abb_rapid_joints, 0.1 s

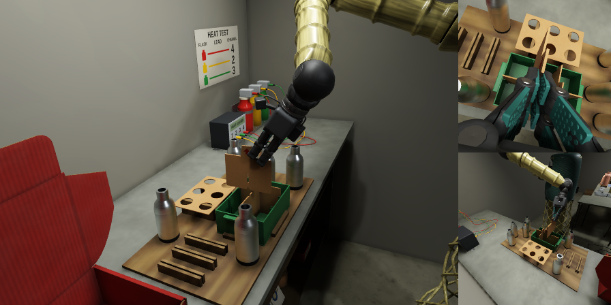R joints 115 29 58 119 68 76 118, 719 -76 232, 51 -22 -83, -41 -91 -1, 2. Torso joints 702. Camera 737 672 555, 7 -92 -39, -100 -5 -6
MoveAbsJ [114.9,29.1,58.5,119.5,67.6,76.4,118.2], vmax, fine, tool0;
g_MoveTo 2.5;
Set_torso [702.0];

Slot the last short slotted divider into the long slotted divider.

MoveAbsJ [114.2,29.0,57.9,119.5,66.8,76.2,118.8], vmax, fine, tool0;
g_MoveTo 0.0;
